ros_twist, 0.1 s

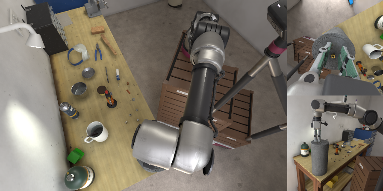R 301 668 1052, -2 -2 -100, 100 4 -2, 32. Camera 300 731 1611, 18 -43 -89, -93 -36 -2

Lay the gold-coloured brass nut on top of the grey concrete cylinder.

twist: {linear: {x: -0.001, y: -0.026, z: 0.082}, angular: {x: 0.41, y: 0.01, z: -0.05}}
gripper: {position: 0.072}
